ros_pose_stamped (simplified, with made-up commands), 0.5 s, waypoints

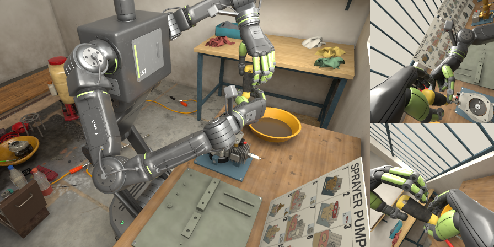R 453 14 1110, -48 88 -5, 88 47 -3, 20, tips 16 30 124, 25 64 125, 7 65 125, -10 43 56, -22 42 51. L 451 13 1165, -1 0 -100, -76 65 1, 58, tips 15 -11 125, 21 -83 126, 4 -83 125, -12 -84 122, -27 -86 109. Base. Camera 604 -639 1476, -40 70 -60, 87 48 -2
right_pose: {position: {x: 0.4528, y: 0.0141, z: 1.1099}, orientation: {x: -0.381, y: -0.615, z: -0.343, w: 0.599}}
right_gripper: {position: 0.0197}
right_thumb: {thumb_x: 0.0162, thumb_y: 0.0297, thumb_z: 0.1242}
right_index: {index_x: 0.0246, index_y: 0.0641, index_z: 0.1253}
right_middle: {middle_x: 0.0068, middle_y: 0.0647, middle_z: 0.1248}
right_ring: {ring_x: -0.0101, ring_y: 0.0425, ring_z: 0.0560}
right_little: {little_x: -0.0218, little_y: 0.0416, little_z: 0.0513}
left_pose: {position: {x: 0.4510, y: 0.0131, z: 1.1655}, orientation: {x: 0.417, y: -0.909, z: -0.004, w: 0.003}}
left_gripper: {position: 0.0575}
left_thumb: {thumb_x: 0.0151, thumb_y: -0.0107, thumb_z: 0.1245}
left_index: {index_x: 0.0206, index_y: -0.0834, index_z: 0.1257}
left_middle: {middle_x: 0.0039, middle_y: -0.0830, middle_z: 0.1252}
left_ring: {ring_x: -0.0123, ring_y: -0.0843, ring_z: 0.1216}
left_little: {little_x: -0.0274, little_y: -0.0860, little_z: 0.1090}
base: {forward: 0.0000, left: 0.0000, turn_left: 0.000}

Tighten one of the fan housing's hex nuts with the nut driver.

right_pose: {position: {x: 0.4549, y: 0.0110, z: 1.1064}, orientation: {x: -0.392, y: -0.593, z: -0.371, w: 0.597}}
right_gripper: {position: 0.0055}
right_thumb: {thumb_x: 0.0200, thumb_y: 0.0569, thumb_z: 0.1141}
right_index: {index_x: 0.0218, index_y: 0.0504, index_z: 0.1214}
right_middle: {middle_x: 0.0059, middle_y: 0.0518, middle_z: 0.1199}
right_ring: {ring_x: -0.0105, ring_y: 0.0421, ring_z: 0.0564}
right_little: {little_x: -0.0212, little_y: 0.0407, little_z: 0.0522}
left_pose: {position: {x: 0.4521, y: 0.0116, z: 1.1614}, orientation: {x: 0.417, y: -0.909, z: -0.004, w: 0.002}}
left_thumb: {thumb_x: 0.0152, thumb_y: -0.0103, thumb_z: 0.1245}
left_index: {index_x: 0.0206, index_y: -0.0832, index_z: 0.1257}
left_middle: {middle_x: 0.0039, middle_y: -0.0825, middle_z: 0.1251}
left_ring: {ring_x: -0.0123, ring_y: -0.0845, ring_z: 0.1216}
left_little: {little_x: -0.0276, little_y: -0.0865, little_z: 0.1090}
base: {forward: -0.0003, left: 0.0001, turn_left: 0.000}
